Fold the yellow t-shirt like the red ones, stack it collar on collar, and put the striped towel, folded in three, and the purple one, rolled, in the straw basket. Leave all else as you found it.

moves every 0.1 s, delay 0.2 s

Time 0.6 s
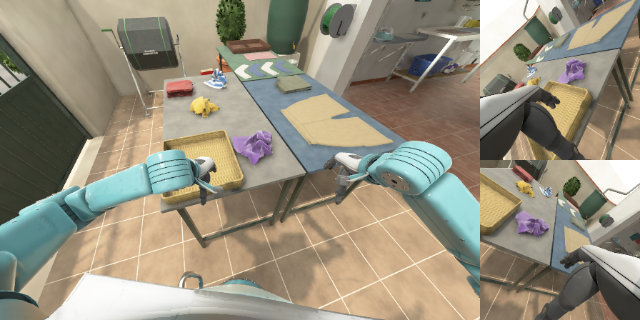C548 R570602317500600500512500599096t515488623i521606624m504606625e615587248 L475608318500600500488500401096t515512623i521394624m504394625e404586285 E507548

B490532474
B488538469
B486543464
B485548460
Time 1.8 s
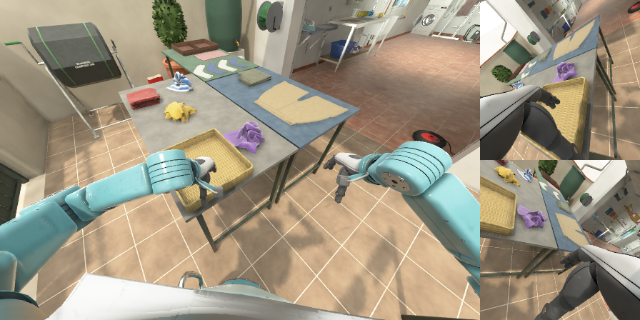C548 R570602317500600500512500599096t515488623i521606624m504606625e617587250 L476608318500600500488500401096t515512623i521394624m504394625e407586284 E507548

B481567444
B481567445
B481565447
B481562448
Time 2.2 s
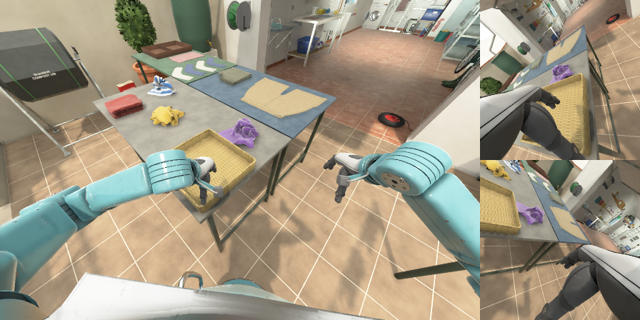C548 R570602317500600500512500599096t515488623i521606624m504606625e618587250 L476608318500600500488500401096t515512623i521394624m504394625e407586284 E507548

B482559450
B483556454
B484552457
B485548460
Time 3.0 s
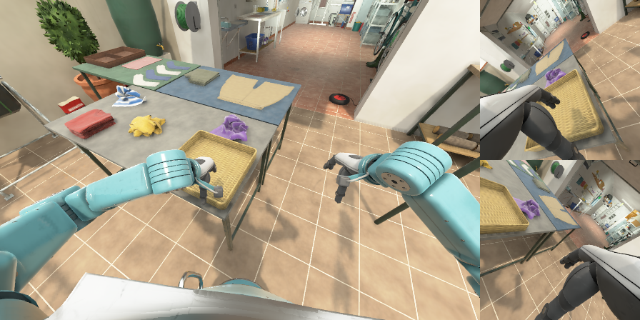C548 R570602317500600500512500599096t515488623i521606624m504606625e616587249 L476608318500600500488500401096t515512623i521394624m504394625e406586285 E507548

B493519483
B495513488
B498507494
B500503499
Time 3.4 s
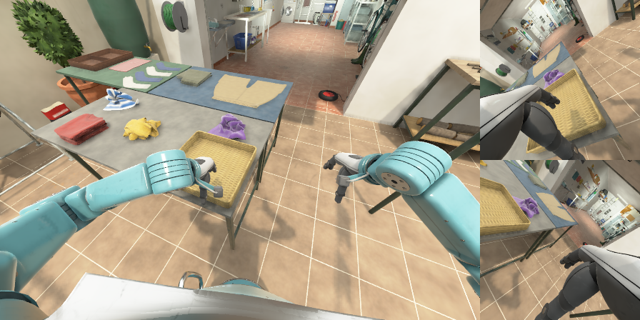C548 R570602316500600500512500599096t515488623i521606624m504606625e615587248 L476608318500600500488500401096t515512623i521394624m504394625e405586285 E507548

B501504500
B502509499
B503515497
B505520496
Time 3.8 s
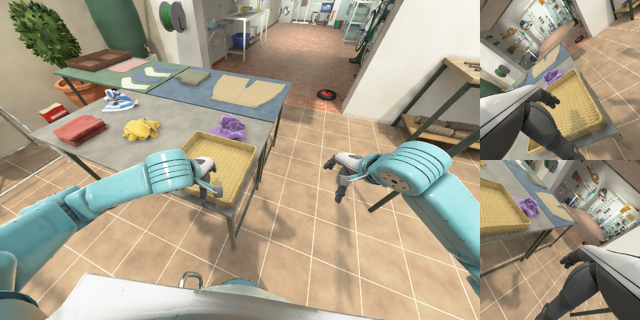C548 R570602317500600500512500599096t515488623i521606624m504606625e614587247 L475608318500600500488500401096t515512623i521394624m504394625e404586285 E507548

B506525496
B507529495
B508534494
B509538494
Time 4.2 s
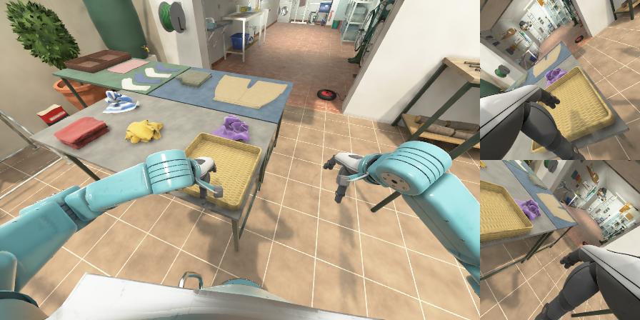C548 R570602317500600500512500599096t515488623i521606624m504606625e616587247 L475608318500600500488500401096t515512623i521394624m504394625e406586284 E507548

B511542493
B512546492
B512550492
B513553491
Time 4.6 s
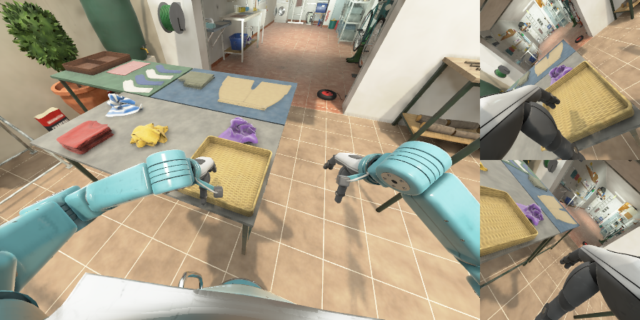C548 R570602317500600500512500599096t515488623i521606624m504606625e617587246 L476608318500600500488500401096t515512623i521394624m504394625e407586284 E507548

B514556490
B515559490
B515561490
B516563490
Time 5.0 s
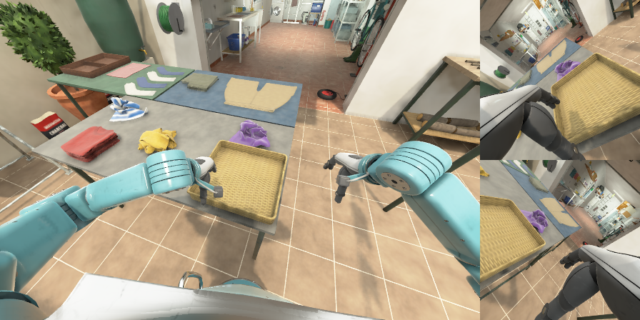C548 R570602317500600500512500599096t515488623i521606624m504606625e617587246 L476608318500600500488500401096t515512623i521394624m504394625e407586284 E507548

B517566489
B517568488
B517569488
B518569488
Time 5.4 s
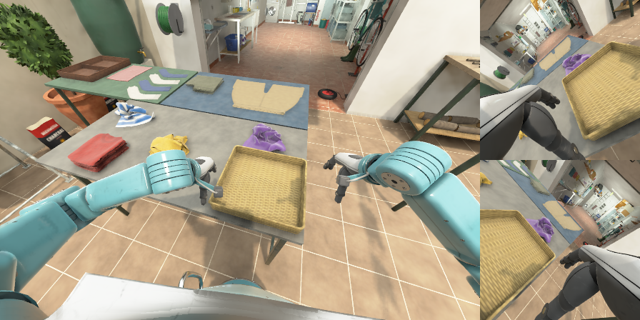C548 R570602317500600500512500599096t515488623i521606624m504606625e618587246 L476608318500600500488500401096t515512623i521394624m504394625e408586283 E507548

B518570488
B518570488
B518570489
B517570489
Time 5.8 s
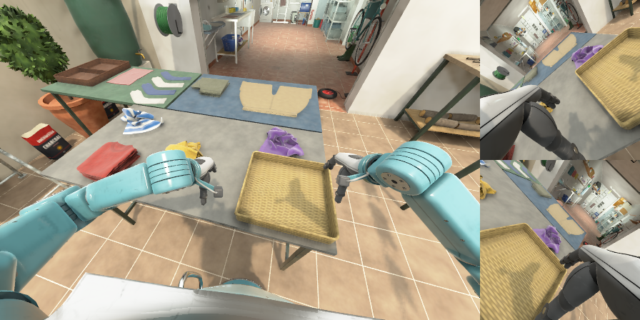C548 R570602316500600500512500599096t515488623i521606624m504606625e618587246 L476608318500600500488500401096t515512623i521394624m504394625e408586283 E507548

B517569488
B517568488
B517566489
B516564489
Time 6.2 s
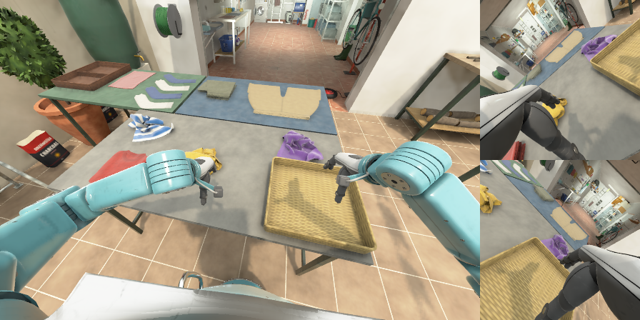C548 R570602317500600500512500599096t515488623i521606624m504606625e618587246 L476608318500600500488500401096t515512623i521394624m504394625e408586283 E507548

B516562489
B515560490
B514557491
B513554491
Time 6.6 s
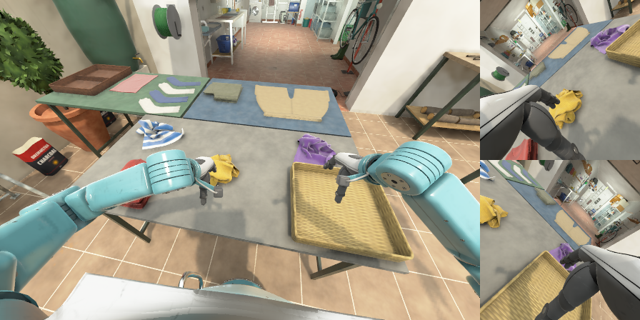C548 R570602317500600500512500599096t515488623i521606624m504606625e618587246 L476608318500600500488500401096t515512623i521394624m504394625e408586283 E507548

B513551491
B512547492
B511543493
B510539494
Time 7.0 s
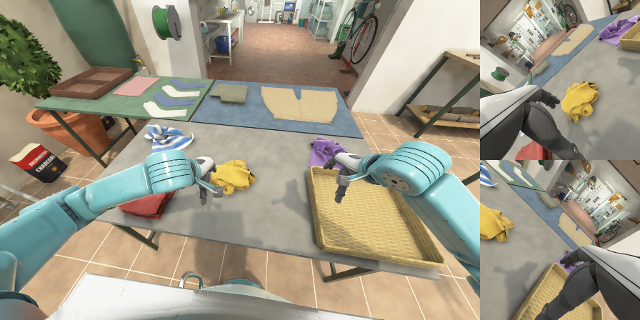C548 R570602317500600500512500599096t515488623i521606624m504606625e617587246 L476608318500600500488500401096t515512623i521394624m504394625e407586284 E507548

B509535494
B507530495
B506525495
B505521496
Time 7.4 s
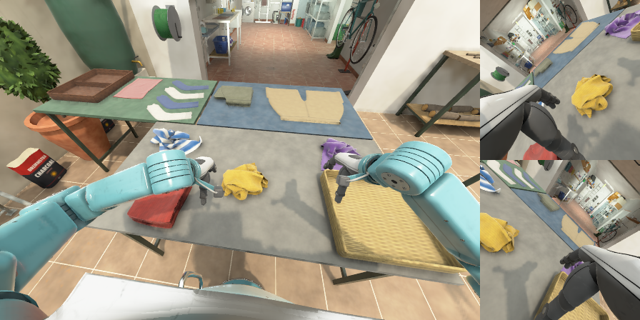C548 R570602316500600500512500599096t515488623i521606624m504606625e616587246 L476608318500600500488500401096t515512623i521394624m504394625e406586284 E507548

B504516497
B503511498
B502507499
hold
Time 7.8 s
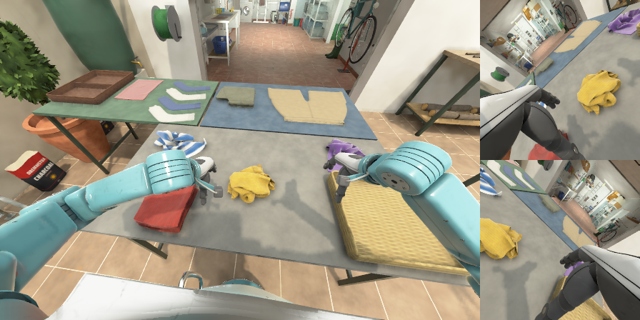C548 R570602316500600500512500599096t515488623i521606624m504606625e615587247 L476608318500600500488500401096t515512623i521394624m504394625e405586285 E507548

hold
hold
hold
hold
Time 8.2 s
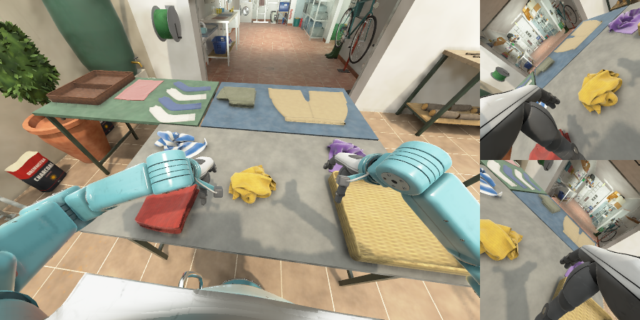C548 R570602317500600500512500599096t515488623i521606624m504606625e614587247 L476608318500600500488500401096t515512623i521394624m504394625e404586285 E507548

hold
E491510
E478525
E470534
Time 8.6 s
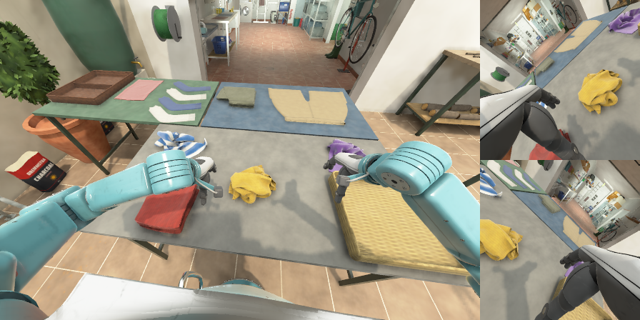C548 R570602317500600500511500599096t515488623i521606624m504606625e614587247 L475608318500600500488500401096t515512623i521394624m504394625e404586285 E507548

E476528
hold
hold
hold
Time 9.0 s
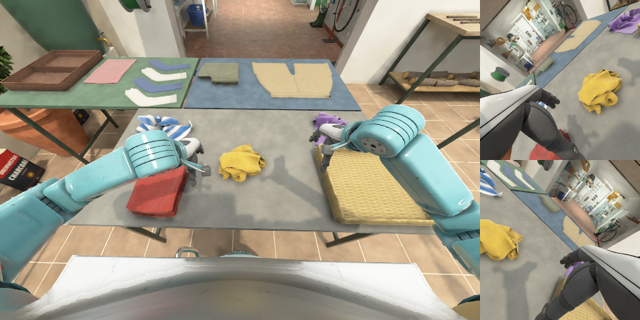C555 R560599325500600500500500600096t515488623i521606624m504606625e612584261 L466605316500600500499500400096t515512623i521394624m504394625e399583275 E500556

hold
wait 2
R497503503t500502501i500498501m500498500
R492507506t500507501i500493501m500492500
R486513511t500511501i500489501m500488500
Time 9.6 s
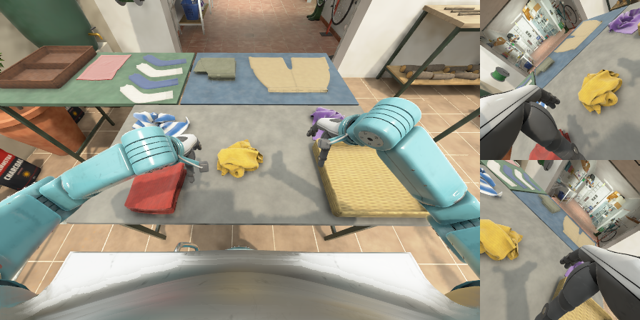C556 R559599326500600500500500600096t515488623i521606624m504606625e611584262 L465605316500600500500500400096t515512623i521394624m504394625e398583275 E500556

R481518516t500512501i500487500m500488500
R475524521t500512500i500489500m500488500
R472527523i500494500m500493500
R470528524501499500500t500510501i500495501
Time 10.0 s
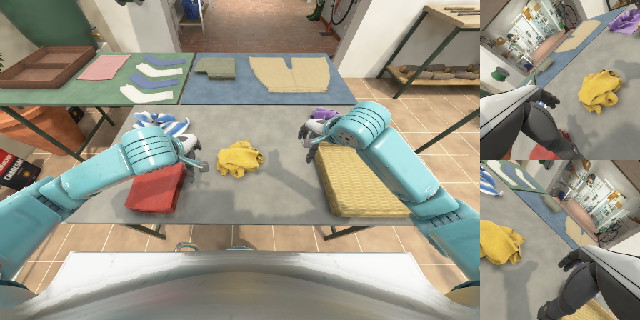C556 R552605331500600500500500600078t515500625i521592625m504594625e606587265 L465605316500600500500500400096t515512623i521394624m504394625e398583275 E500556

R470528524t500502500i500498500m500498500
R471529524t500504500i500498500
R472529523t501517498i500490499m500494499
R474532522t500499500i500499500m500498500
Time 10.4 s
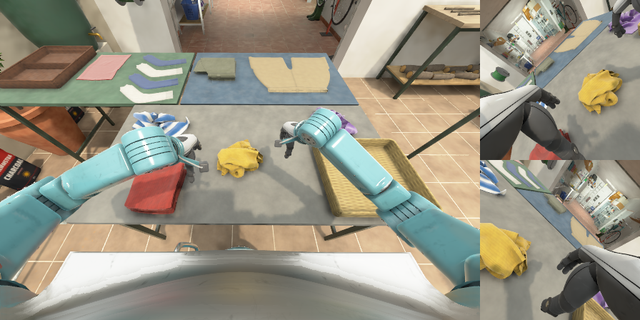C556 R540617342500600500499500600064t515508625i521587626m504588625e594592271 L465605316500600500500500400096t515512623i521394624m504394625e399583275 E500556

R477534520t500506500i500495500m500496500
R481533516t499492500i500503500m500500501
R485530512
R491523508
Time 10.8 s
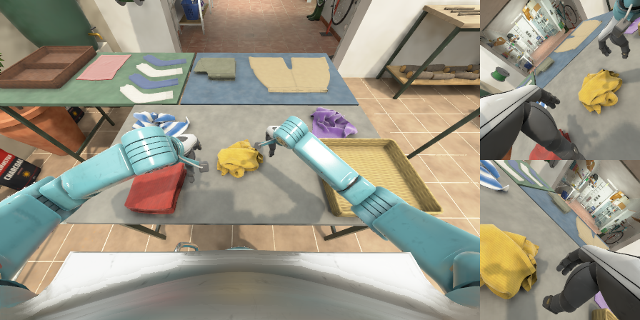C556 R528633351500600500499500600053t515514625i521582626m504584625e580596275 L465605316500600500500500400096t515512623i521394624m504394625e399583275 E500556

R495515504500499500500
R498507502
hold
hold
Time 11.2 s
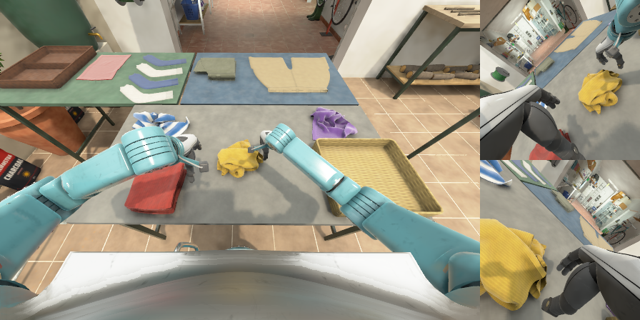C556 R526640353500600500498500600059t515510624i521584625m504585626e577597275 L465605316500600500500500400096t515512623i521394624m504394625e399583275 E500556

hold
R500503500
R499506500
R498511501
R498515501
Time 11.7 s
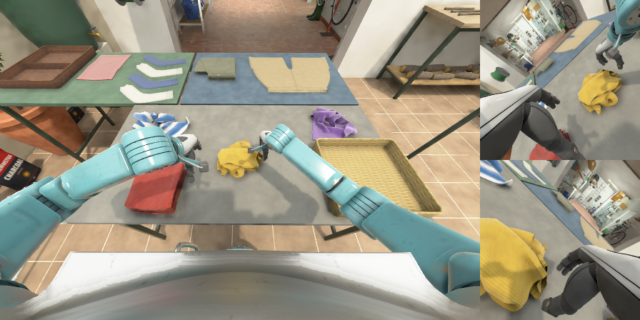C556 R526641354500600500498500600060t515509624i521584625m504585626e576597275 L465605316500600500500500400096t515512623i521394624m504394625e398583275 E500556

R498520501
R498522501e496502499
R498521501e496501499
R499518501e496502499
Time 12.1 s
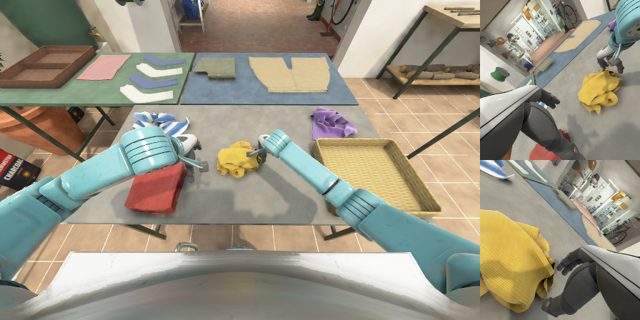C556 R525648354500600500498500600060t515509624i521584625m504585626e574598275 L465605316500600500500500400096t515512623i521394624m504394625e398583275 E500556

R499513500e496502498
R499508499e498501499
R500503500
hold
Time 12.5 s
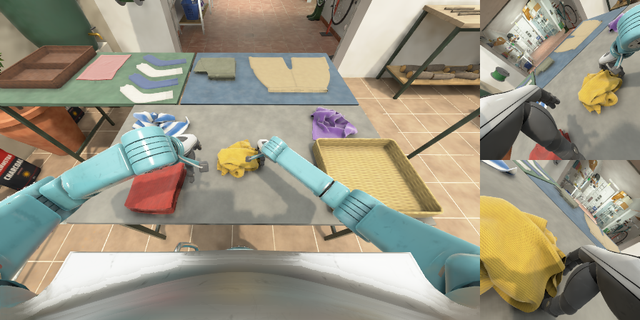C556 R524654354500600500498500600060t515509624i521584625m504585626e573598274 L465605316500600500500500400096t515512623i521394624m504394625e399583275 E500556

hold
R500500500
hold
R500501500
R500502500
R500503500
hold
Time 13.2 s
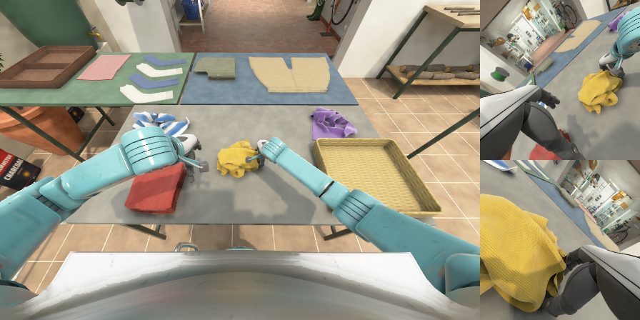C556 R524655354500600500498500600060t515509624i521584625m504585626e572598274 L465605316500600500500500400096t515512623i521394624m504394625e399583275 E500556

hold
R500502499
R500503499m500500499
hold
R500503500
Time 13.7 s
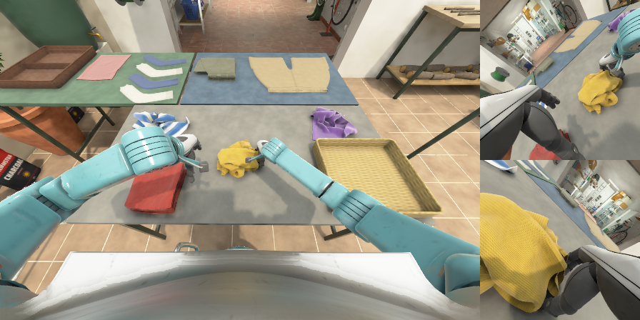C556 R524655354500600500498500600060t515509624i521584625m504585626e572598274 L465605316500600500500500400096t515512623i521394624m504394625e398583275 E500556

hold
Rt501500500
Ri500501500
R500502499t501506500i500495500m500495500
R500500499
hold
Rt500504500i500495500m500496500
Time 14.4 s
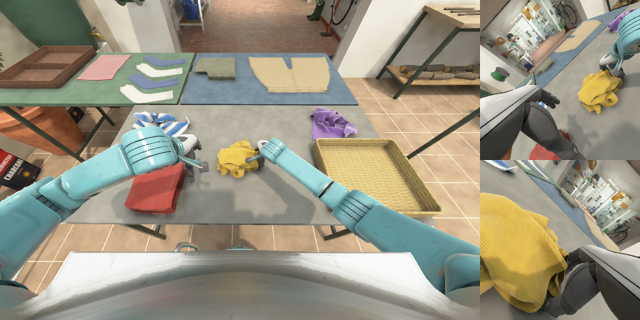C556 R524656354500600500498500600059t515510624i521584625m504584625e572598274 L465605316500600500500500400096t515512623i521394624m504394625e398583275 E500556

Rt500504500i500495500m500496500
Ri500495500
R500500500t500504500i500495500m500496501
Rt500504500i500495500m500496501
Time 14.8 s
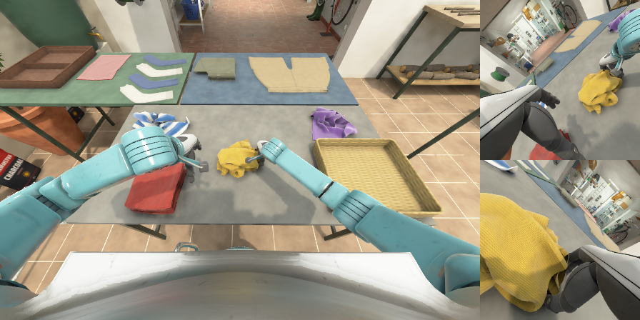C556 R524655354500600500498500600047t515516624i521578625m504578625e572599274 L465605316500600500500500400096t515512623i521394624m504394625e398583275 E500556

Ri500495500m500496500
Rt500504500i500495500m500495500
Rt500504500i500495500m500495500
Ri500495500m500495500
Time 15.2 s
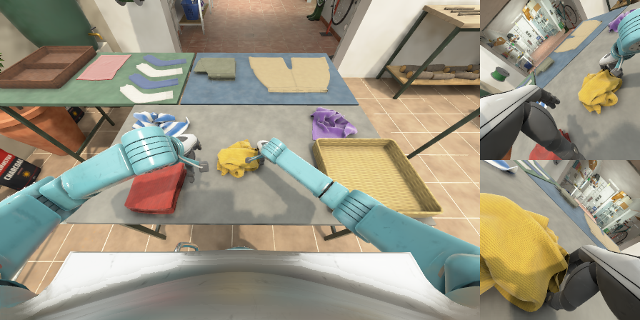C556 R524655354500600500498500600038t515520624i521573625m504573625e572598274 L465605316500600500500500400096t515512623i521394624m504394625e399583275 E500556

Rt500504500i500495500m500495500
Rt500504500i500495500m500495500
Ri500495500m500495500
Rt499504500i500494500m500495500
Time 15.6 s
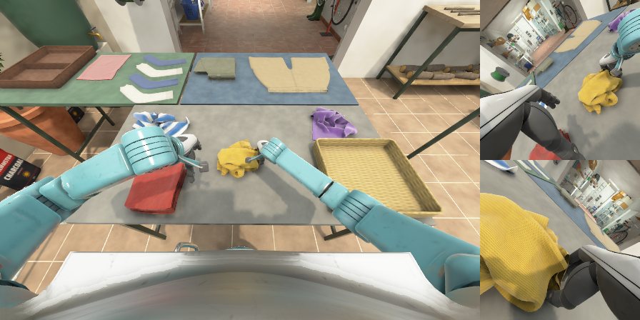C556 R524655354500600500498500600028t516524624i521567626m504567625e572598274 L465605316500600500500500400096t515512623i521394624m504394625e399583275 E500556

Rt499504500i500494500m500495500
Rt500504500i500494500m500495500
Rt500504500i500494500m500495500
Rt500504500i500493500m500495500
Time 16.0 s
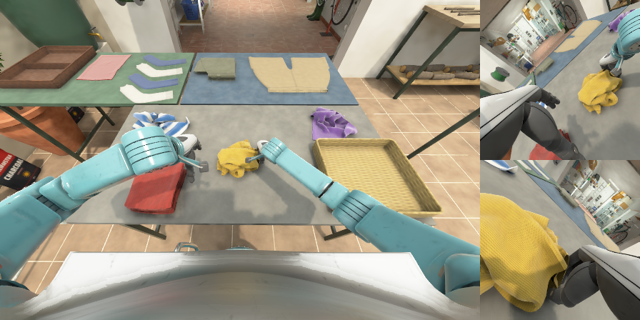C556 R524655354500600500498500600018t515528624i521561626m504561625e572598274 L465605316500600500500500400096t515512623i521394624m504394625e399583275 E500556

Rt500505500i500493500m500495500
Rt500505500i500492499m500495500
Rt500505500i500492498m500494500
Rt500505500m500494500
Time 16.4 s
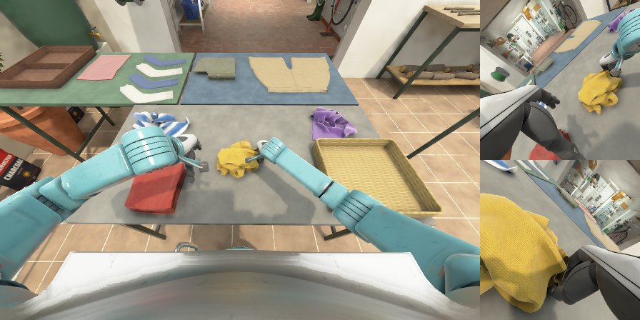C556 R524655354500600500498500600007t515533624i521555626m504555626e572598274 L465605316500600500500500400096t515512623i521394624m504394625e399583275 E500556

Rt500506500m500494500
R500500500t501509497i499493497m500496498
R501497500t502525490i498483492m501492495
R502493500t505538481i497474486m501487492
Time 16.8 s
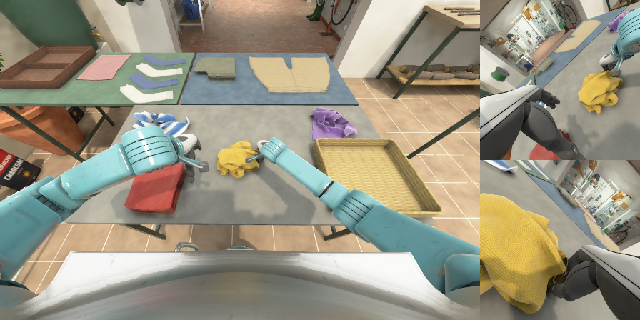C556 R524655354500600500498500600000t515535625i521551626m504550626e572598274 L465605316500600500500500400096t515512623i521394624m504394625e399583275 E500556

R502484500t505541479i496472485m501486492
R503477500
R504471501
R505467501
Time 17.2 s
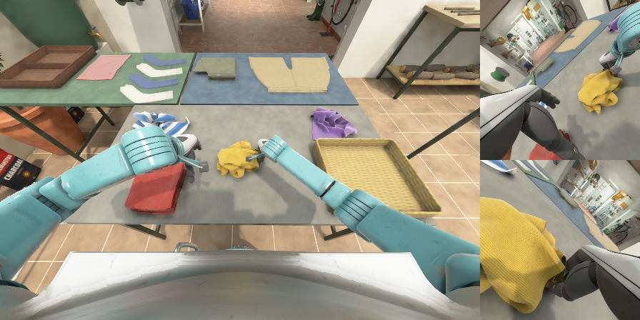C556 R525652354500600500498500600000t515536625i521550626m505549626e574598274 L465605316500600500500500400096t515512623i521394624m504394625e398583275 E500556

R505465500
R504465500
R504469500
R504474500
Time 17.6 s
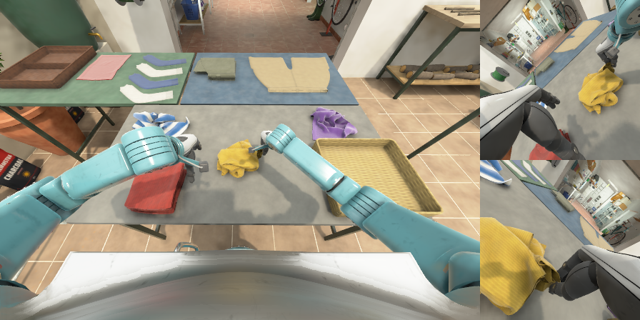C556 R527639354500600500498500600000t515536625i522549625m504550626e577596276 L465605316500600500500500400096t515512623i521394624m504394625e398583275 E500556

R503481501
R501488501
R500495500e503497503
hold
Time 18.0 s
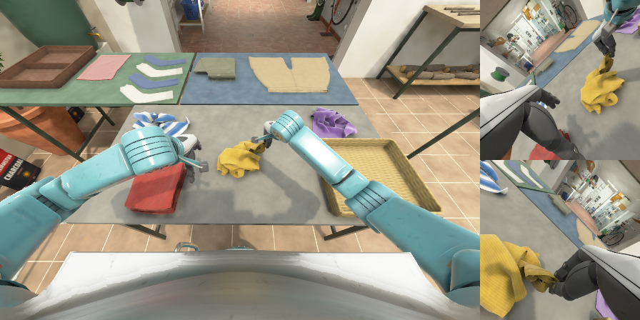C556 R528627354500600500498500600000t515536625i522549625m504550626e579594278 L465605316500600500500500400096t515512623i521394624m504394625e398583275 E500556

hold
hold
hold
hold
hold
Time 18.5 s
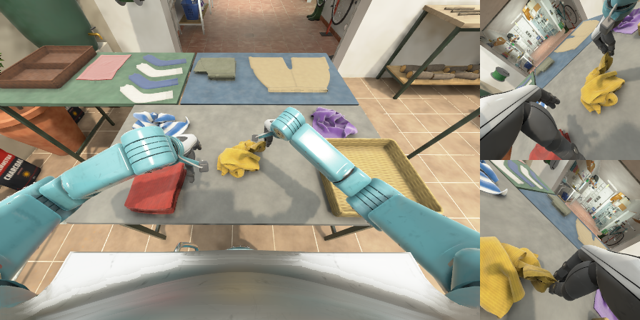C556 R528626354500600500498500600000t515536625i522549625m504550626e580593279 L465605316500600500500500400096t515512623i521394624m504394625e398583275 E500556

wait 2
R499496500
R499490500501500500500
R497481500503499500500
R496474500504499500500
R495467500504499501500
R494462500504498501500
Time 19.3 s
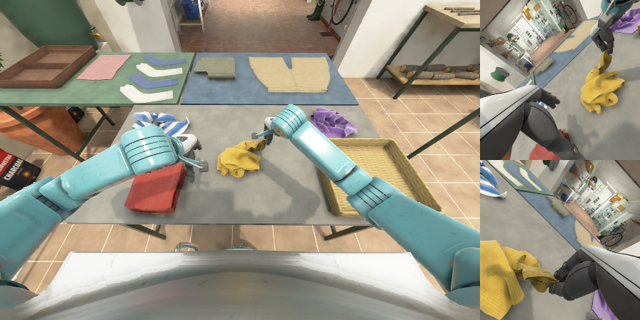C556 R527622354500600502498498600000t515536625i522549625m504550626e580592280 L465605316500600500500500400096t515512623i521394624m504394625e399583275 E500556

R493460500505498500500
R493460500505498500500
R494460500505498500500
R494460500505497500500e498485513
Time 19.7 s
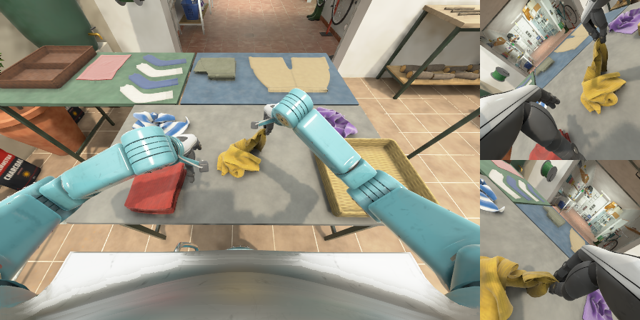C556 R525604355499600510495490599000t515536625i522549625m504550626e579588284 L465605316500600500500500400096t515512623i521394624m504394625e399583275 E500556

R493460500505497500500e498484514
R494460500505498501500e497484513
R494460500506497501500
R495460500507496501500
